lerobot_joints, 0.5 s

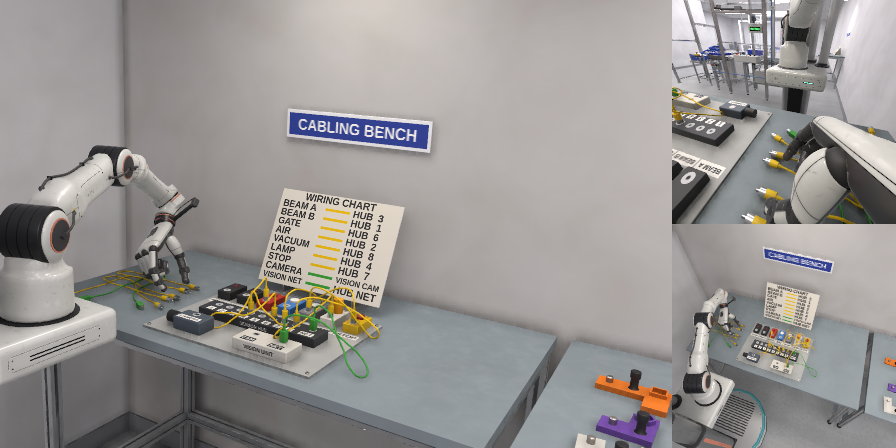R joints -22 68 50 -137 -138 85, 600 116 39, 0 -51 -86, -100 -1 1, 45, tips 22 20 175, 21 112 176, 9 62 105, -14 58 94, -30 56 85. Torso joints 573. Base. Camera -794 -1199 671, 85 47 -22, 50 -87 6
{"j1.pos": -21.6, "j2.pos": 67.7, "j3.pos": 50.3, "j4.pos": -137.1, "j5.pos": -138.4, "j6.pos": 85.3, "grip.pos": 33, "thumb_x.pos": 21.6, "thumb_y.pos": 20.2, "thumb_z.pos": 175.1, "index_x.pos": 21.0, "index_y.pos": 112.1, "index_z.pos": 176.0, "middle_x.pos": 8.9, "middle_y.pos": 61.7, "middle_z.pos": 105.3, "ring_x.pos": -14.0, "ring_y.pos": 57.6, "ring_z.pos": 93.6, "little_x.pos": -30.4, "little_y.pos": 55.6, "little_z.pos": 84.6, "t1.pos": 572.6, "forward.pos": 0.0, "left.pos": 0.0, "turn_left.pos": 0.0}

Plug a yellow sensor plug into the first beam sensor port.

{"j1.pos": -20.4, "j2.pos": 73.3, "j3.pos": 42.4, "j4.pos": -134.4, "j5.pos": -142.5, "j6.pos": 87.5, "grip.pos": 33, "thumb_x.pos": 21.7, "thumb_y.pos": 20.0, "thumb_z.pos": 175.2, "index_x.pos": 21.0, "index_y.pos": 112.1, "index_z.pos": 176.1, "middle_x.pos": 8.9, "middle_y.pos": 61.9, "middle_z.pos": 104.6, "ring_x.pos": -14.2, "ring_y.pos": 58.0, "ring_z.pos": 93.4, "little_x.pos": -29.5, "little_y.pos": 55.5, "little_z.pos": 84.6, "t1.pos": 572.6, "forward.pos": 0.0, "left.pos": 0.0, "turn_left.pos": 0.0}
